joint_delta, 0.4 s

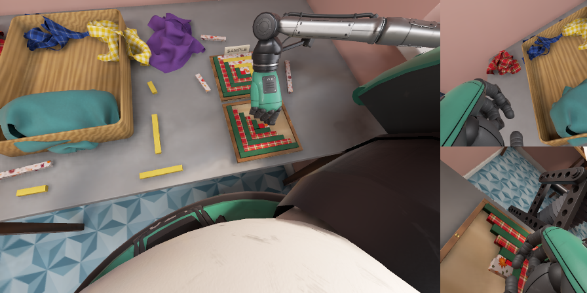R joints 66 74 -80 112 103 -95 -127, 302 -298 39, 3 0 -100, -96 28 -3, 4, tips 18 33 107, 18 58 108, 7 45 63, -10 43 56, -22 41 51. L joints 48 70 -14 122 68 -93 35, 467 314 303, 0 0 -100, -100 -1 0, 9, tips 18 -30 107, 18 -65 108, 7 -43 74, -10 -41 66, -21 -39 59. Torso joints 245. Base. Head -27 61. Camera 108 -31 493, 32 -23 -92, -46 -89 6

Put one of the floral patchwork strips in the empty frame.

R491498494482483500473496t501506497i501493497m500500500r500500500l501499501 L501500500500500499500501t500501501m500500500r500500500l500500500
